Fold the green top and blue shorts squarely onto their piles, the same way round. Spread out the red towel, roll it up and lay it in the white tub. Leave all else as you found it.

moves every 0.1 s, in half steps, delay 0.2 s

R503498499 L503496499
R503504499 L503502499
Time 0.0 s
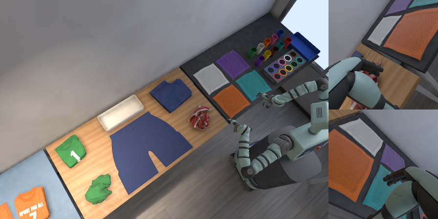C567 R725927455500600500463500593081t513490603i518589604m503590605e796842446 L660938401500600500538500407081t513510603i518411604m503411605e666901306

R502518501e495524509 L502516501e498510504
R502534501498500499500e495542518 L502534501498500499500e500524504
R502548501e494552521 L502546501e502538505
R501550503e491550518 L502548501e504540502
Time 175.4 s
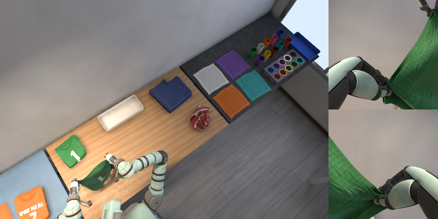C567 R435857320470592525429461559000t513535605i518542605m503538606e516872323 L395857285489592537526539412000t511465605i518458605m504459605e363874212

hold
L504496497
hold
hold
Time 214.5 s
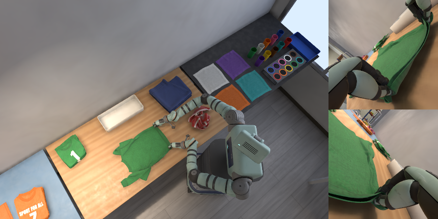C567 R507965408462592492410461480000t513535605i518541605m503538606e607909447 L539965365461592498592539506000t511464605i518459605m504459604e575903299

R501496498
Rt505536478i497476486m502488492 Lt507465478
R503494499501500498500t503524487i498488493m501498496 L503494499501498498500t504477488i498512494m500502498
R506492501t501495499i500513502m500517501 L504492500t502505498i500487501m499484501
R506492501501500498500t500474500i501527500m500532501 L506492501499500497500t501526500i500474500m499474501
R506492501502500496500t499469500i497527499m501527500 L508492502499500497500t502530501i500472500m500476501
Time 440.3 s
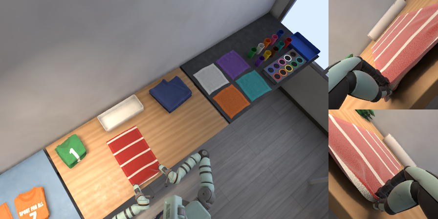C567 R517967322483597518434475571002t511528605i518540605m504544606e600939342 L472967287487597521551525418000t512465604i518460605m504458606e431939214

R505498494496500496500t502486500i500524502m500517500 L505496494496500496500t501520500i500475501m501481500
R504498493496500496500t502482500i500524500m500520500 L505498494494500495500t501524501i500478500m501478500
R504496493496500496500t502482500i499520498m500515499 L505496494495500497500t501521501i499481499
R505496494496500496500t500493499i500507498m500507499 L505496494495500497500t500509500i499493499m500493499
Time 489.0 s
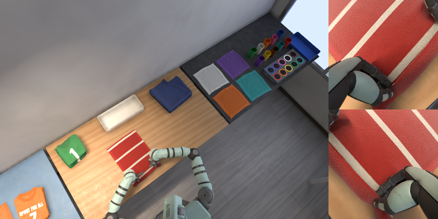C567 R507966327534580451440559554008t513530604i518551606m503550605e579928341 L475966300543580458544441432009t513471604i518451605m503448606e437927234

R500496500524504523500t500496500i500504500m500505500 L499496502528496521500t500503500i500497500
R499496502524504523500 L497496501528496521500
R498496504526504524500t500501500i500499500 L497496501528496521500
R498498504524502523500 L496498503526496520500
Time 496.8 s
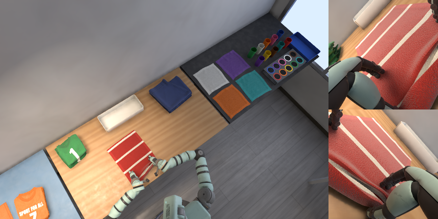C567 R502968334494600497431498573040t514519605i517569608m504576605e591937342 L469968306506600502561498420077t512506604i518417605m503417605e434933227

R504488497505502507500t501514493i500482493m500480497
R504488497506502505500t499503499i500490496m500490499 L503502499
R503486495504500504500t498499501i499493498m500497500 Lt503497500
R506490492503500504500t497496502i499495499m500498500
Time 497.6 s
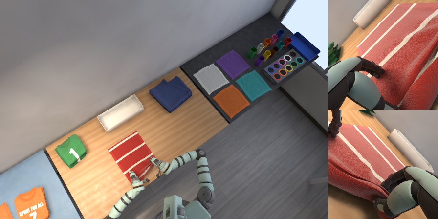C567 R503964332487599503432489573011t514532602i518555605m503556604e593937342 L469968306506600502561498420076t513505604i518417605m503417605e435933227

R508498488504500502500
R505502491500500500500
R502506496
R503508499497500496500t500499501i500500501
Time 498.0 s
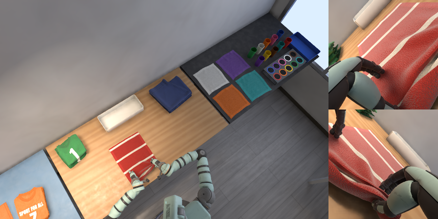C567 R505964330485599505433486573015t513528604i518555605m503555605e594937342 L469968306506600502560498420076t513505604i518417605m503417605e435933227

R503508499
R501508498496500498500
R501508498496500498500t500501500i500499499m500499500
R501508498497500496500
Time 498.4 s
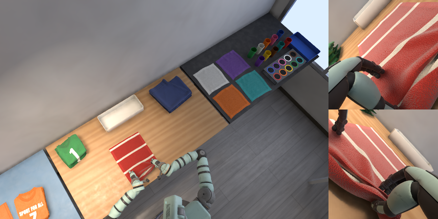C567 R505967330487599503432489573016t513526604i518555606m503555605e594938342 L469968306506600502560498420076t513505604i518417605m503417605e435933227

R501508498497500496500
Ri500499500
Lt502496501
hold
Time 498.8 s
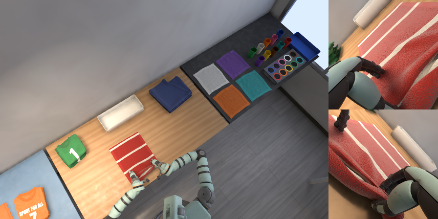C567 R505969330489599501432492573015t513527605i518555605m503555605e594939342 L469968306506600502560498420076t513505604i518417605m503417605e435933227

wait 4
Rt500497500i500502500m500502500
Rt500493500i500504500m500505500
Rt500492500i500505500m500506500
R501498498i500505500m500505500
R501498498m500504500
Ri500501500
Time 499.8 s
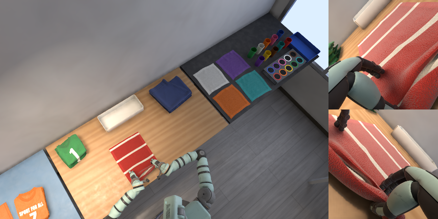C567 R505969329489599501432492573024t513521605i518558605m503558605e594939342 L469968306506600502561498420076t513505604i518417605m503417605e435933228

Rm500502500
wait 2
R501496498
R501490498 Lt503497502
R500484500m500500501
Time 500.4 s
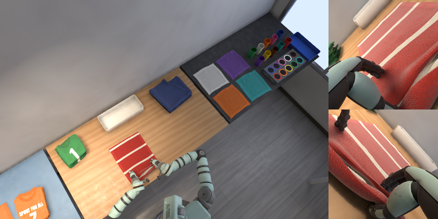C567 R505969329489599501432492573030t513519604i518561605m503562605e594939342 L469968306506600502561498420076t513505604i518417605m503417605e435933227

R500480500m500499500
R501480498
R501478498
R501476498m500499500
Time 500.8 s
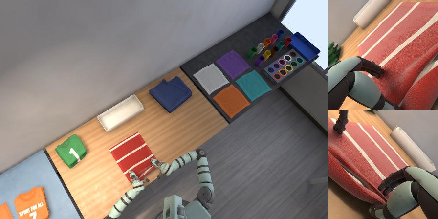C567 R505965329489599501432492573030t513518604i518561605m503561605e593936342 L469968306506600502561498420075t513505605i518417605m503417605e435933227

R501474498
R501478498
hold
R503494499
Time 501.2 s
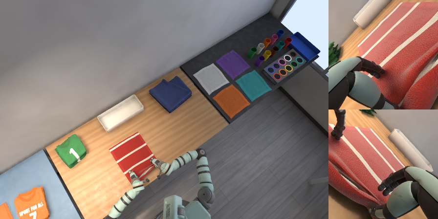C567 R505961329489599501432492573030t513518604i518561605m503561605e593934343 L469968306506600502561498420075t513505605i518417605m503417605e435933227

Lt503498500
hold
R501500498501500503500t500504500i500496500m500496500
R504500493504500506500t500505500i500495500m500495500
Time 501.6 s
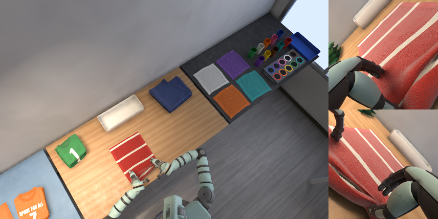C567 R506960329489599501432492573030t513518604i518561605m503561605e593933343 L469968306506600502561498420076t513505605i518417605m503417605e435933227

R506500488505500507500i500495500m500495500
R507502486507500508500t500506498i500496499m500498499
R507502486507500508500t499500500i500499500m500499500
R507502486507502508500t500504499i500497499m500498500
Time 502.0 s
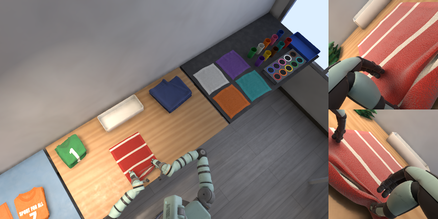C567 R506961328485599504433487573020t513523604i518556605m503556605e594934343 L469968306506600502560498420076t513505604i518417605m503417605e435933227

R505502489505502507500t501512497i500492498m500496499
R503506495t500499500i500500501m500499500
R500508500t500496501i500503501
R499508502m500502501 Lt502497501
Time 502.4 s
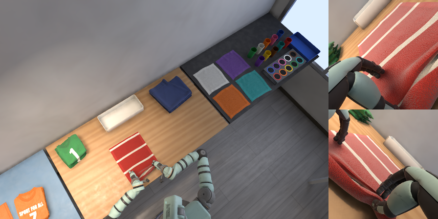C567 R507962326480597509434480573009t513531603i518550604m503553604e595936342 L469968306506600502560498420076t513505604i518417605m503417605e435933227

R499508502
R499508502
R497508501
R497506501
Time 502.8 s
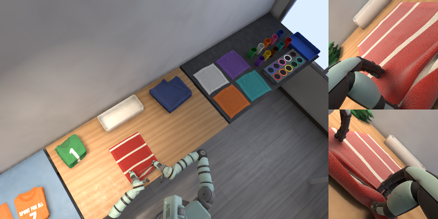C567 R507964326480598508434480573018t513524604i518555605m503554605e596938342 L469968306506600502560498420076t513505605i518417605m503417605e435933227

R499504502
R499504502498500499500
R496506503
R496506503499498497500
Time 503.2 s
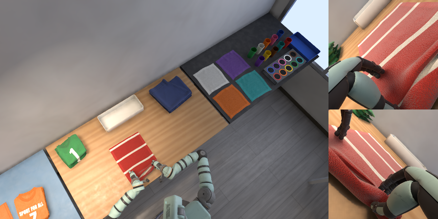C567 R506966327480598508434480573018t513524604i518555605m503554605e596940342 L469968306506600502561498420076t513505605i518417605m503417605e435933227

R499504502
hold
hold
R498496499495502497500t500501500i500499500m500498500
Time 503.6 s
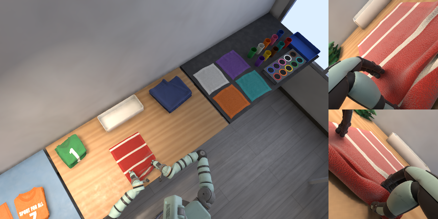C567 R506968328481598507433482572018t513524604i518555605m503554605e596940342 L469968306506600502561498420076t513505605i518417605m503417605e435933228

R496496500492502494500t500504500i500496500m500495500
R496496500491500491500
R500496500491498491500t500504500i500495500m500495500
R500496500491498491500t500503500i500495500m500495500 Lt502497500
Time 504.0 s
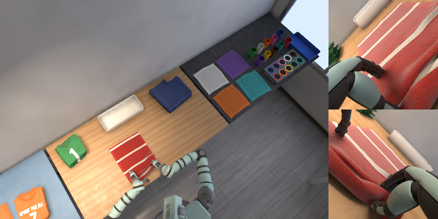C567 R505968328484599503433487573013t513526604i518552605m503552605e594939342 L469968306506600502561498420076t513505605i518417605m503417605e435933227

R500496500490498493500t500503500i500495500m500495500
R500496500490500493500t499504500i500495500m500495500
R500496500491500491500i500495500m500494500
R500496500t500505500i500494500m500494500 Lt503497501
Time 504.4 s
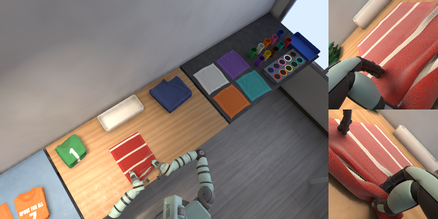C567 R505967328491599496432497573005t513529604i518547606m503546606e593937342 L469968306506600502561498420076t513505604i518417605m503417605e435933228

Rt500507499i500493498m500493499
Rt500504499m500496499
Rt501520494i499489496m501492496
Rt504534485i497482491m502488493
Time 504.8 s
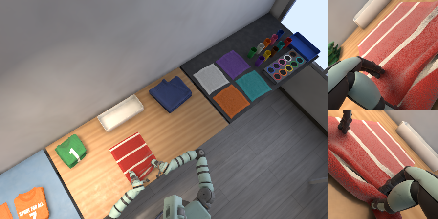C567 R505967328494600493432501573003t513527606i518542605m503542607e592936342 L469968306506600502561498420076t513505604i518417605m503417605e435933227

Rt506543476i496476485m502484490
hold
R501496498498500499500i496475485
R502496496494498495500
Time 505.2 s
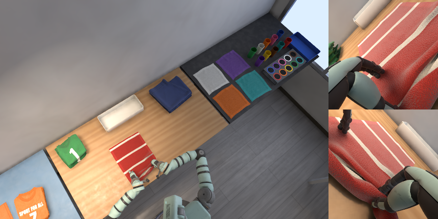C567 R505967328494600493432501573000t513530606i518541605m502540606e592936342 L469968306506600502561498420076t513505604i518417605m503417605e435933227

R504494497491498491500
R505492498489498490500
R506490496487498491500
R504492497488498489500
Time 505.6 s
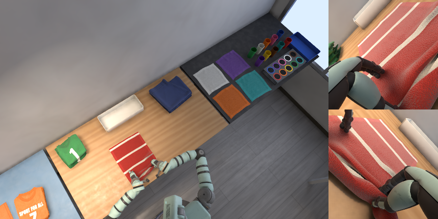C567 R506966327500599487431509572000t513530605i518542605m503540606e591934343 L469968306506600502561498420076t513505604i518417605m503417605e435933227

R504492497488498489500
R507494495488498489500 Lt503496501
R508494493488498489500
R506494492486498488500
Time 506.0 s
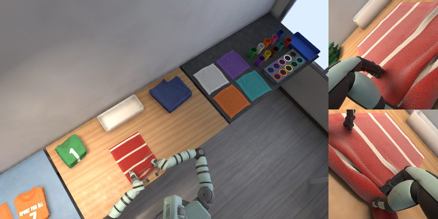C567 R507965326507597478431520570000t513530605i518542605m503540606e590932343 L469968306506600502561498420076t513505604i518417605m503417605e435933227

R506496492486498488500
R508496493488498489500
R508496493488498489500
R509496491488498489500
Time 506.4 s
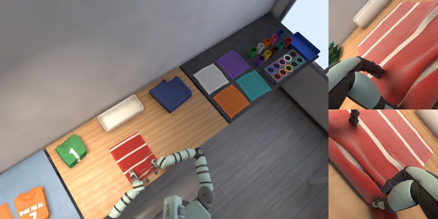C567 R508965325516594469433533566000t513530605i518542605m503540606e589929343 L469968306506600502560498420076t513505604i518417605m503417605e435933227

R509496491488498489500
R508496493488498489500
R508496493486498488500 Lt502496501
R509498491486498488500
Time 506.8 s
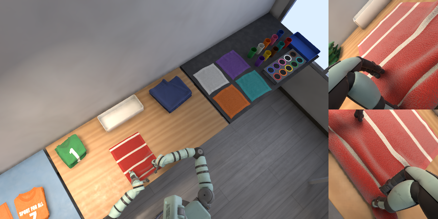C567 R510964323524589460435545561000t513530605i518542605m503540606e588928343 L469968306506600502561498420076t513505604i518417605m503417605e435933227

R506498492488498489500
R504496496
hold
hold
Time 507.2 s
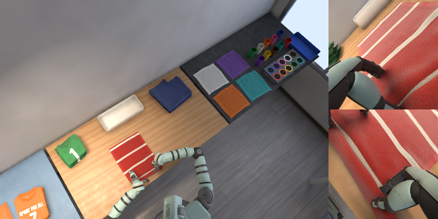C567 R512964321531582452438556555000t514530605i518542605m503540605e586926343 L469968306506600502561498420076t513505604i518417605m503417605e435933227

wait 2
R500500500496500496500
R497504501491500491500
R496504503488498489500
R498504504489498490500 Lt501496501
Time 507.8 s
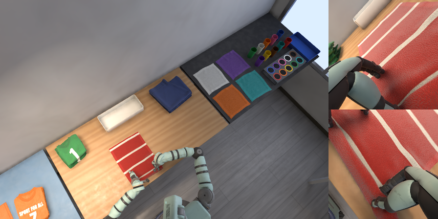C567 R512964321533581451439557555000t514530605i518542605m503540605e585926343 L469968306506600502561498420076t513505604i518417605m503417605e435933228

R499504502489498490500 Lt501495501
R499504502489498490500
R498504504492500494500
R496504503496500496500
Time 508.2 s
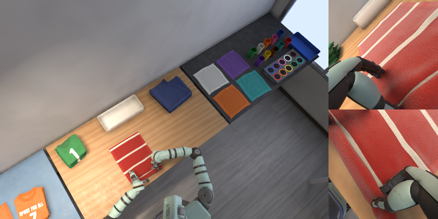C567 R512966321540573445443567548000t514530605i518542605m503540605e582926342 L469968306506600502561498420076t513505605i518417605m503417605e435933228

R496504503497498496500
R497502505497500496500
R498500504
hold
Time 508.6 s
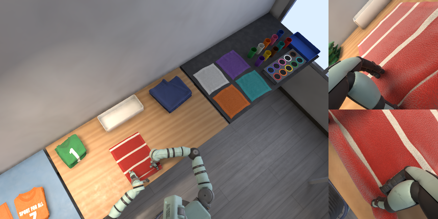C567 R511967322543569442446571545000t514530605i518542605m503540605e579926342 L469968306506600502561498420075t513505605i518417605m503417605e435933228

hold
R502490496511500510500t505540477m502487492
R502486496521502520500t503529486i498485492m501495496e522508505 L501500498t502495502
R501486498525504522500t500505497i500505500m500512500e525512504 L501496498
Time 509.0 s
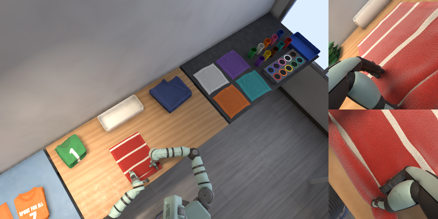C567 R511967323544568441447572544000t514530605i518542605m503540605e579926341 L469968306506600502561498420075t513505605i518417605m503417605e435933228

R500488500527504522500t499487499i500518501m500525502 L500494500
R500490500526504524500t499483499i499519500m500521500 L500492500
R500490500524502523500t500482499i499519498m501516499 L501490498
R499492502524504523500t500492500i500509499m501505499 L501488498t500498500
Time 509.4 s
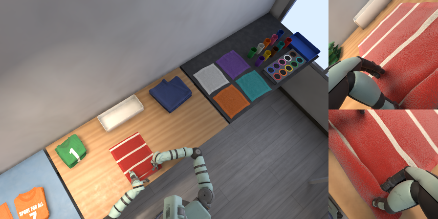C567 R510965323530584455438554557007t513530604i518548606m503550606e585927342 L469967306506600502561498420074t513503605i518417605m503417605e434932227

R499490502526504524500i500503500m500501500 L501486498t500499500
R499490502526504524500 L503484499t499501499
R498488504524504523500t500501500i500499500 L503484499t499503499
R498484504524504523500t500501500 L501484498t499504499
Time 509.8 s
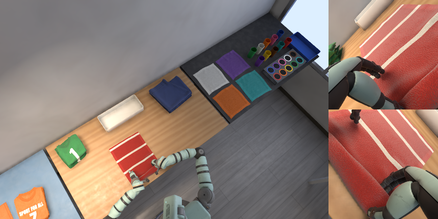C567 R509964324513595471432529567038t513514604i518565605m504565605e590929343 L469965306506600502561498421071t514500606i518417605m503417605e434931227

R497478501524504523500 L501480498
R500474500524504523500 L501478498
R503472499523504521500 L501478498
R502480496514502512500 L501484498
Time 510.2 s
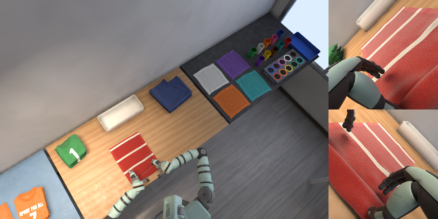C567 R508961326494599490431503572036t513515604i518564605m503564605e594930343 L469962306506600503561499421075t513504605i518417605m503417605e434929228

hold
hold
hold
R501496498
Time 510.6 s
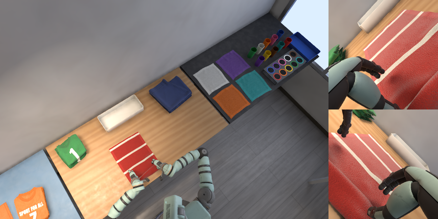C567 R508958326484599501433489573036t513515604i518564605m503564605e596930343 L469959306506600502561499421075t513504605i518417605m503417605e434927228

Lt514492501i500493498m500497500
Lt538470496i502482492m500488499
Lt548447481i503473485m500471493
Lt532431466i504471479m500465486
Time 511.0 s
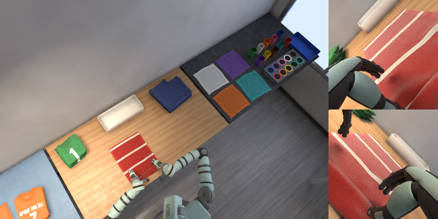C567 R507958326484599501433489573036t513515604i518564605m503564605e596930343 L469959306506600503561499421074t521501606i518413604m503415605e434927228

Lt500435461m500472486
Lt485457473m500484489
Li501496496m500491492
Lt491492496
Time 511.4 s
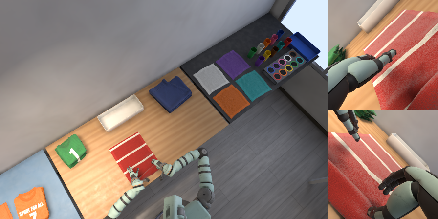C567 R507958326484599501433489573036t513515604i518564605m503564605e596930343 L469959306506600503561499421034t561426571i522382584m503378592e434927228

Lt494497499
Rt513504501i501509500m500504501
Rt534523494i502528496m500514502
Rt543541481i504546485m500543496
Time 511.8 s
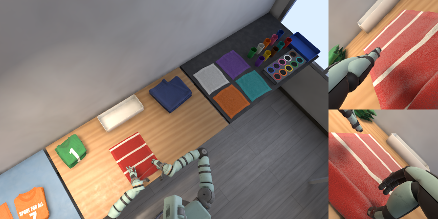C567 R507958326484599501433489573036t513515604i518564605m503564605e596930343 L469959306506600503561499421025t547413563i523379581m503371586e434927228

Rt531554467i504542481m500557483
Rt502555461i503526483m501547478
Rt489537473i501511491
Rt490516488i500506494
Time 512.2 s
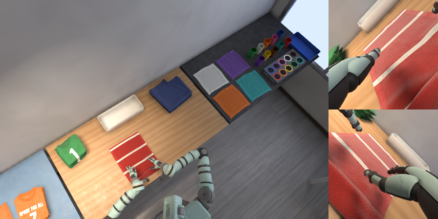C567 R507958326484599501433489573040t561560582i522611591m503614599e596930343 L469959306506600503561499421025t546413563i523379582m503371586e434927228

Rt492504499i500504495m500503497
Rt495502500 B499500500
B490500500
B475499501
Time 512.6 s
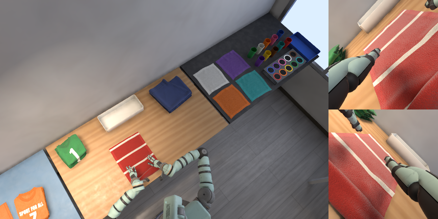C567 R507958326484599501433489573026t549586563i522619583m504629586e596930343 L469959306506600503561499421025t546413563i523379582m503371586e434927228

B462498501
B456497501
B460498501
B472499501
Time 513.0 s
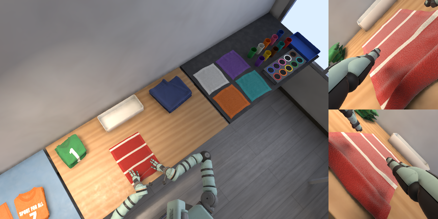C567 R515957317484599501432489573025t546587562i522620581m504629586e602930336 L476959296506600503561499421025t546413563i523379582m503371586e440927220

hold
hold
hold
hold
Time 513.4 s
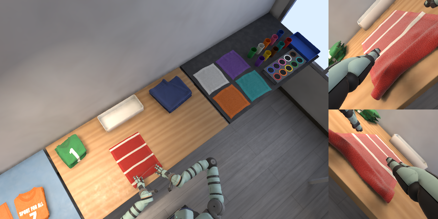C567 R521957309484599501432489573025t546587562i522620581m504629586e609931326 L483959288505600503561499421025t546413563i523379582m503371586e449928211

hold
hold
hold
hold
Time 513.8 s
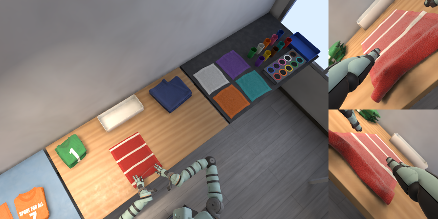C567 R521957309484599501432489573025t546587562i522620581m504629586e609930327 L482959289505600503561499421025t546413563i523379582m503371586e448927211

hold
hold
R501508498507502504500 L501506489508502506500
R500520500513504505500 L501516485513504513500
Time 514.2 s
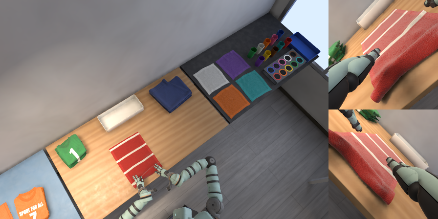C567 R521958309484599501432489573025t546587562i522620581m504629586e609930327 L482959289506600502561499421025t546413563i523379582m503371586e448927211

R498524499513504505500 L499522484515504514500
R497522501515502505500 L499522484515504514500
R499522502515502505500 L500520482515506514500
R500524500515504505500 L502518483515506514500
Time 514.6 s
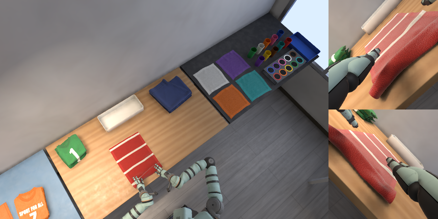C567 R520962310481598510435480573025t546587562i522620581m504629586e608934326 L482964287497599512559512420025t546413563i523379582m503371586e447931208

R500524500515504505500 L502520483515504514500
R498522499515504505500 L499522484515504514500
R497524501515504505500 L499522484515504514500
R500522500512502506500 L501520485515504514500
